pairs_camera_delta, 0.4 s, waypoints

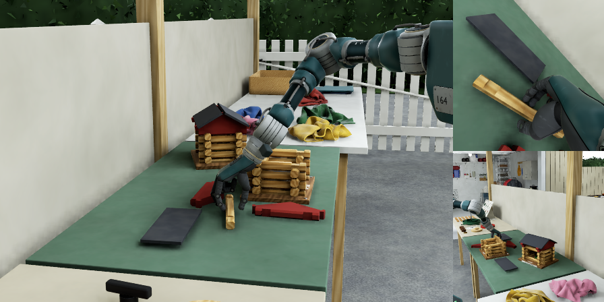R 15 145 1531, 2 97 23, -100 2 0, 33, tips 15 23 125, 24 71 125, 6 71 125, -10 40 66, -21 39 60. Base. Camera 524, -1 -97 -23

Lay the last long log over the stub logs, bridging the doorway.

position x=+0 y=+13 z=+3 rotation rx=+0.0 ry=+0.0 rz=+0.1 thumb thumb_x=+0 thumb_y=+0 thumb_z=+0 index index_x=+0 index_y=+0 index_z=+1 middle middle_x=+0 middle_y=+0 middle_z=+0 ring ring_x=+0 ring_y=+0 ring_z=+0 little little_x=+0 little_y=+0 little_z=+0 | base forward=+0 left=+0 turn_left=+0.0
